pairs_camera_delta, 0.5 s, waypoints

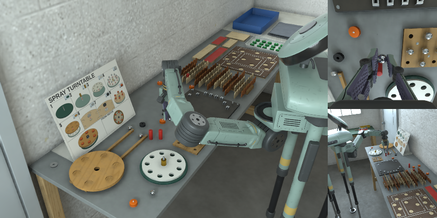R 29 32 1548, 1 82 57, 81 33 -49, 18. Base. Camera 992, -1 -83 -56

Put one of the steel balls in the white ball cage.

position x=-59 y=+77 z=-119 rotation rx=-0.7 ry=-26.8 rz=-18.5 grip=-18 | base forward=+0 left=+0 turn_left=+0.0
